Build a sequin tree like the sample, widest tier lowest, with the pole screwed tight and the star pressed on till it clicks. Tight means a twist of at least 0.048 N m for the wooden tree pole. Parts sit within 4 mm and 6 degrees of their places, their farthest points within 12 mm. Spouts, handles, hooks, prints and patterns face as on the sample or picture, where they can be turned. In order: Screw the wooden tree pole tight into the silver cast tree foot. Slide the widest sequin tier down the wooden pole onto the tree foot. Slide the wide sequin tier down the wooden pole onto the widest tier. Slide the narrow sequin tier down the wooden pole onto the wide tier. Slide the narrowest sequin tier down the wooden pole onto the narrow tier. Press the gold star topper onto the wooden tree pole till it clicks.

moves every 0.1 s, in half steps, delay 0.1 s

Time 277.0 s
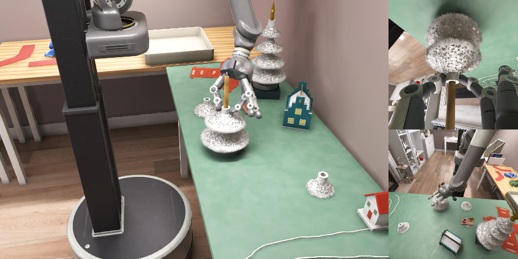C534 R529654517473579445590500456025t500473676i530608670m500521678r470596676e510512581

hold
hold
hold
Rt500504499m500495499r500499500
R500498500t500501500m500499500r500501500
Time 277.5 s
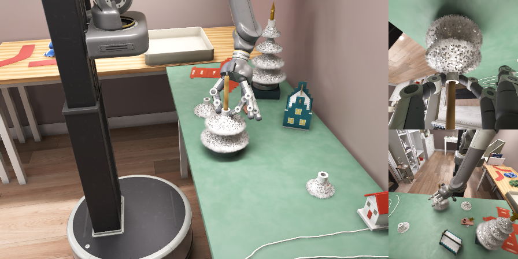C534 R529656517473579445590500456025t500473676i530608670m500521678r470596676e511513581

Rt500498500m500501500r500501500
R500496500t500499500
R504488507t500499500m500501500r500499500
R508478518t500498500m500502500
